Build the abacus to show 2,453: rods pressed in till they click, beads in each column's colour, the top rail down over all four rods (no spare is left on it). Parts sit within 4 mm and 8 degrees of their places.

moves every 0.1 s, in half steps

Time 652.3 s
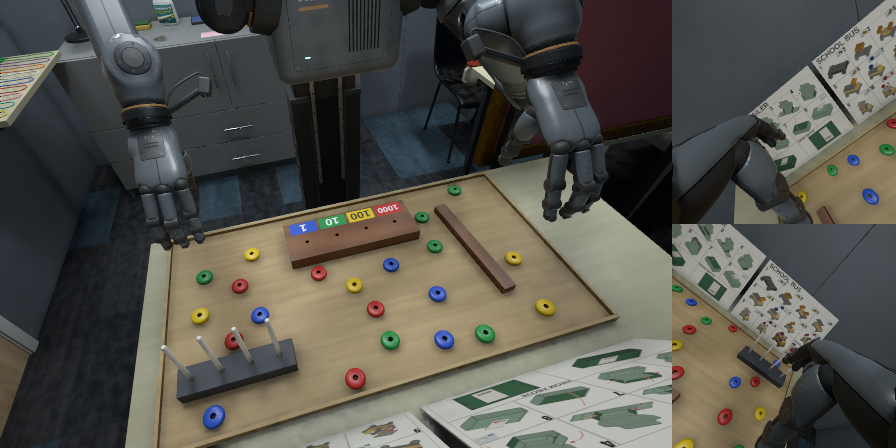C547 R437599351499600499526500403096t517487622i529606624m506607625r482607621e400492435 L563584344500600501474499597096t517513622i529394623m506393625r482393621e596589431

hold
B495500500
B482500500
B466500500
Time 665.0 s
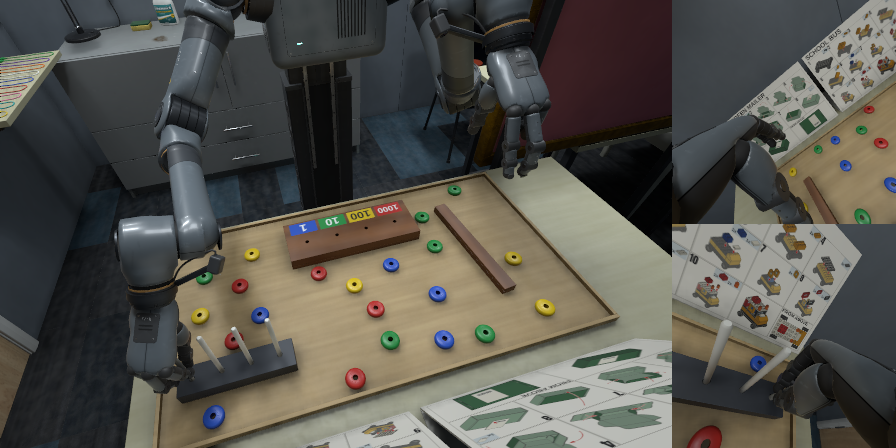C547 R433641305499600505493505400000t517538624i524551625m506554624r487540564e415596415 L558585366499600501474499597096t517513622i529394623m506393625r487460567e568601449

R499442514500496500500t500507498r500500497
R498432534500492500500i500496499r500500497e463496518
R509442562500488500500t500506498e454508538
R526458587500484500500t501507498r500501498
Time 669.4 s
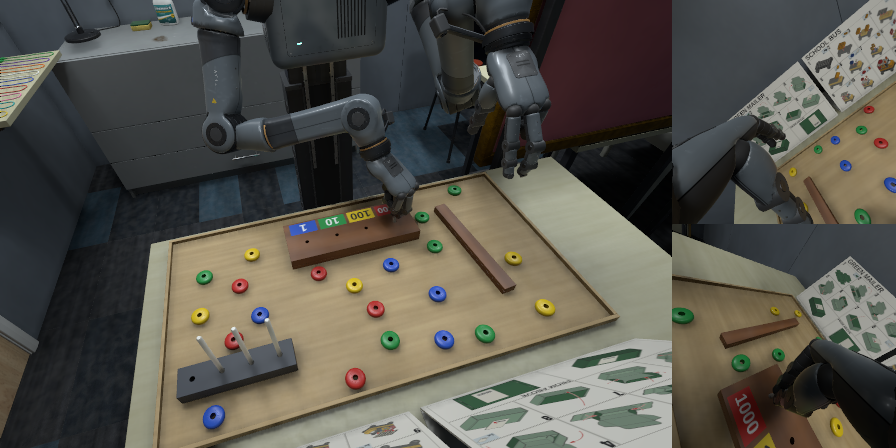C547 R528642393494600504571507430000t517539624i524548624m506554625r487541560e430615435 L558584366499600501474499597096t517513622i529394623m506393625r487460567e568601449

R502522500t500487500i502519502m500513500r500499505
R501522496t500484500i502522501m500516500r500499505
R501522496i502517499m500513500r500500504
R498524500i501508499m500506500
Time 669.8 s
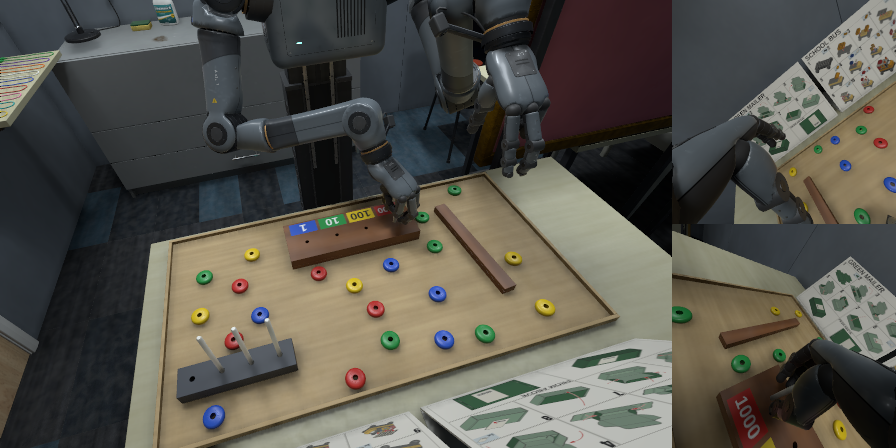C547 R528643393495600503571506430030t517524624i526570625m506570625r487540566e431615436 L557584367500600501474499597096t517513622i529394623m506393625r487460567e568601449

R498524500
hold
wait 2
R498506501t500503500i500497500m500497500
R498482501t501506499i500497499m500497499r500500499
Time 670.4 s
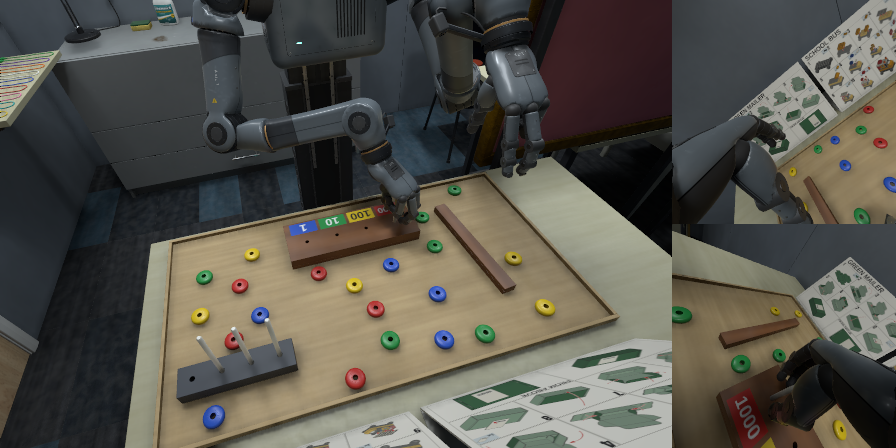C547 R528643393494600503571506430031t517523624i526570625m506570625r487540567e431615436 L557584367500600501474499597096t517513622i529394623m506393625r487460567e568601449

R498440500t500503500i500497500r500499500
R499400498m500499500r500500501
R491390494500504500500r500500501e523480465
R480398483500508500500
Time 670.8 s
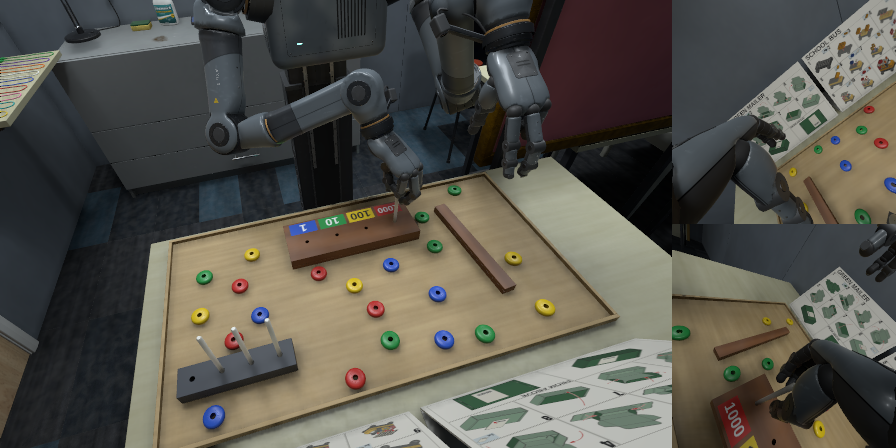C547 R527626392494600504570507429025t517526624i525568625m506568625r487540567e434613431 L558584366499600501474499597096t517513622i529394623m506393625r487460567e568601449

R462418462502514500500
R448440444501522502500
R434462432500528502500
R429480429500530500500
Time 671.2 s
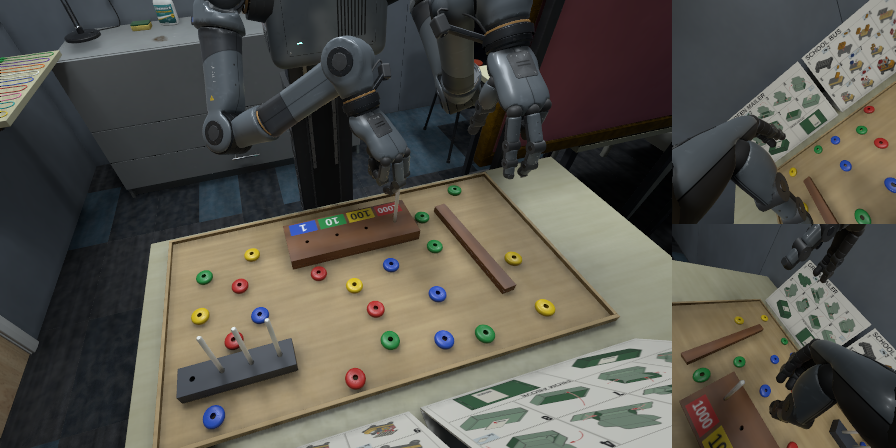C547 R517611381494600505558507419025t517526624i525568625m506568625r487540567e434610426 L558584366499600501474499597096t517513622i529394623m506393625r487460567e568601449

R427494428500530500500
R426498426500530502500
R426500424500530502500
R426502424500530502500
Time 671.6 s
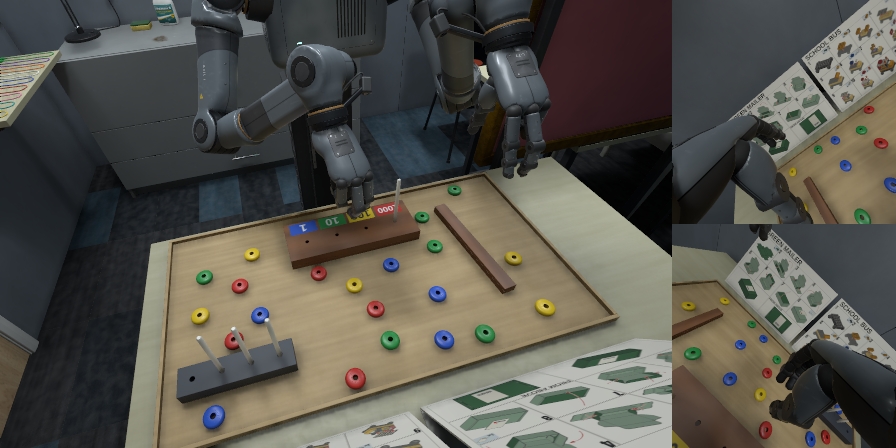C547 R500610365496600507538508408025t517526624i525568625m506568625r487540567e429608425 L558584366499600501474499597096t517513622i529394623m506393625r487460567e568601449

R426502424498530500500
R427502426498532500500
R427502426500532502500
R427502426500530502500
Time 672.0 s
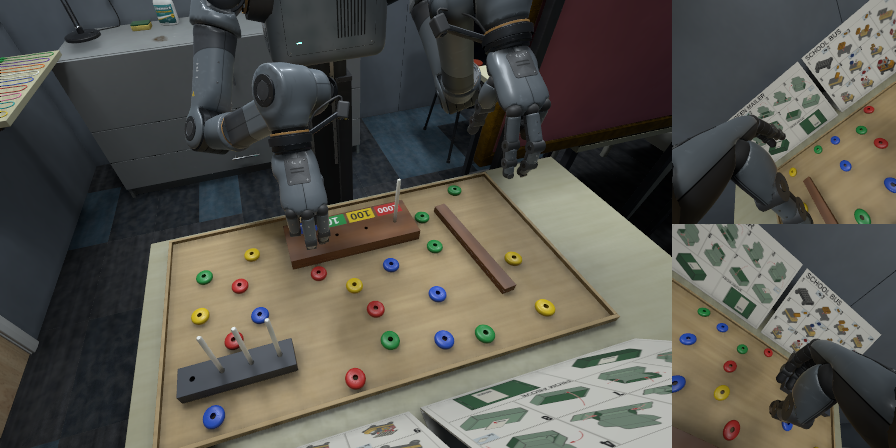C547 R484611348497600508515508401025t517526624i525568625m506568625r487540567e425606423 L557584366499600501474499597096t517513622i529394623m506393625r487460567e568601449

R426502424498530500500
R426502426498530500500e484480480
R427502426500530502500
R426504426500530502500
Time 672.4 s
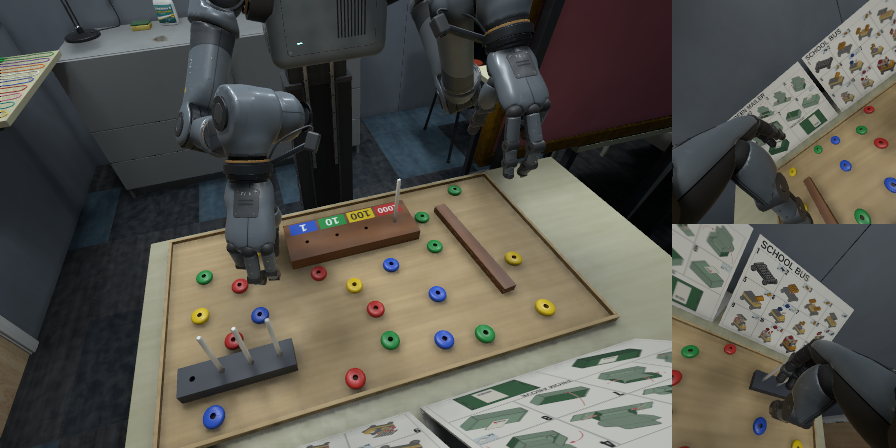C547 R470611334499600508495508400025t517526624i525568625m506568625r487540567e423602418 L558584366499600501474499597096t517513622i529394623m506393625r487460567e568601449

R427506426498530500500
R427508426498530501500
R429510429500530502500
R436514435500526500500
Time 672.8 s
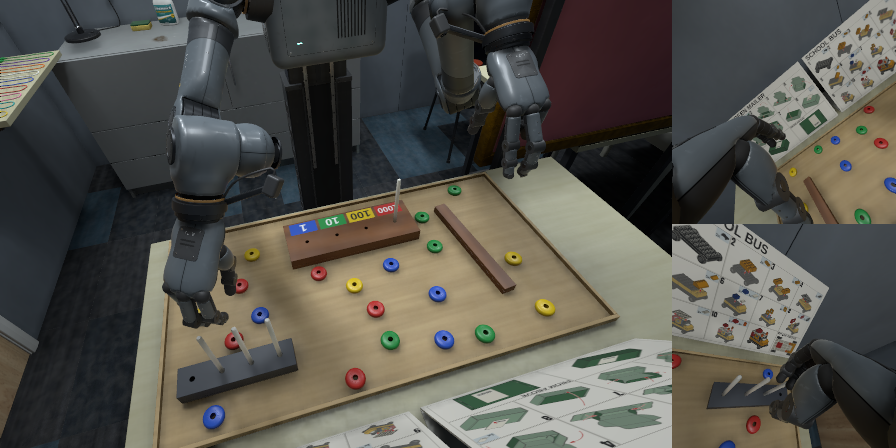C547 R452613316500600508470508405025t517526624i525568625m506568625r487540567e423596412 L558584366499600501474499597096t517513622i529394623m506393625r487460567e568601449

R454516452498520500500
R474514473498512501500
R488510489
hold
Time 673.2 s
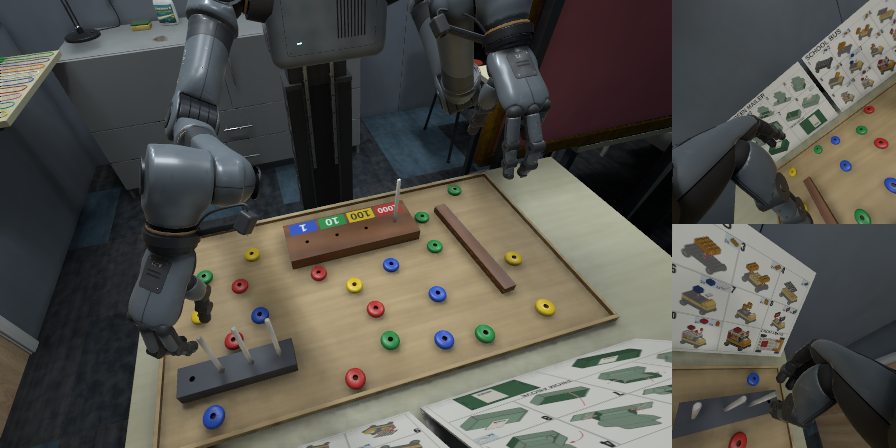C547 R445616308501600508460508409025t517526624i525568625m506568625r487540567e424593409 L558584366499600501474499597096t517513622i529394623m506393625r487460567e568601449

hold
hold
R502516500498500500500t500504500i500496500m500497500
R504536501496500499500t500506500i499494500m500494500
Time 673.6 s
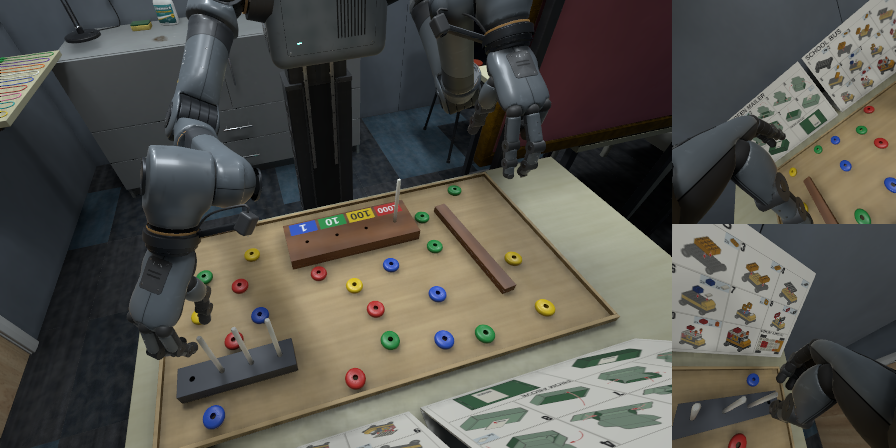C547 R445617308501600507460507408024t517526624i525567625m506567625r487540567e424593410 L558584366499600501474499597096t517513622i529394623m506393625r487460567e568601449

R503560503i499494500
R500576502t500506500i499493500m500494500
R500580500t500505500i499493500m500494500
R500576500t500505500i499493500m500494500e501512513
